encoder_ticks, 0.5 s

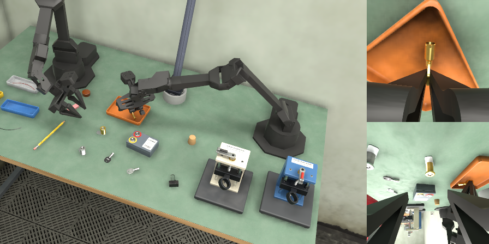R joints 13 1 126 55 63 -117, 330 -251 107, -13 73 -68, -99 -17 0, 46. L joints 72 47 57 21 62 -65, 179 -123 27, -23 -33 -91, 78 -63 3, 1. Camera 1203 338 1106, -69 -16 -71, -32 94 9
2201,2060,3484,2677,2770,712,46,2872,2587,2697,2291,2759,1313,1

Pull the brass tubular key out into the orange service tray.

2201,2060,3484,2677,2770,713,46,2872,2587,2702,2291,2757,1309,34
